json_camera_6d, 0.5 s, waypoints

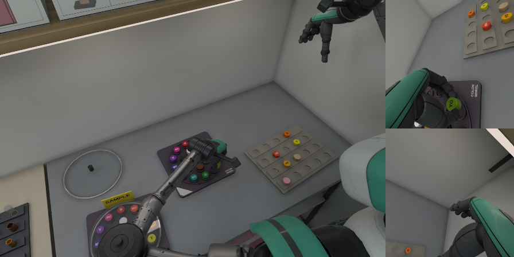R 366 -243 751, 3 68 73, -24 -71 67, 96, tips 15 -12 123, 21 106 124, 4 106 125, -13 107 122, -28 104 102. L 91 127 916, 2 68 74, -47 66 -59, 18, tips 15 -30 124, 24 -63 125, 6 -63 125, -10 -43 56, -22 -42 51. Base. Camera 821, -3 -68 -73
{"right": {"position": [0.366, -0.243, 0.751], "rotation": [-0.970, 0.195, -0.142, -0.240, -0.707, 0.665], "gripper": 0.096, "thumb": [0.015, -0.012, 0.123], "index": [0.021, 0.106, 0.124], "middle": [0.004, 0.106, 0.125], "ring": [-0.013, 0.107, 0.122], "little": [-0.028, 0.104, 0.102]}, "left": {"position": [0.091, 0.127, 0.916], "rotation": [0.884, 0.331, -0.330, -0.467, 0.658, -0.590], "gripper": 0.018, "thumb": [0.015, -0.030, 0.124], "index": [0.024, -0.063, 0.125], "middle": [0.006, -0.063, 0.125], "ring": [-0.010, -0.043, 0.056], "little": [-0.022, -0.042, 0.051]}, "base": [0.000, 0.000, 0.000]}

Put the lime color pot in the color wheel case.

{"right": {"position": [0.366, -0.243, 0.751], "rotation": [-0.970, 0.195, -0.142, -0.240, -0.707, 0.665], "gripper": 0.096, "thumb": [0.015, -0.012, 0.123], "index": [0.021, 0.106, 0.124], "middle": [0.004, 0.106, 0.125], "ring": [-0.013, 0.107, 0.122], "little": [-0.028, 0.104, 0.102]}, "left": {"position": [0.080, 0.131, 0.922], "rotation": [0.882, 0.334, -0.331, -0.470, 0.657, -0.589], "gripper": 0.004, "thumb": [0.016, -0.045, 0.119], "index": [0.022, -0.056, 0.123], "middle": [0.006, -0.055, 0.122], "ring": [-0.010, -0.043, 0.056], "little": [-0.022, -0.042, 0.051]}, "base": [0.000, 0.000, 0.000]}
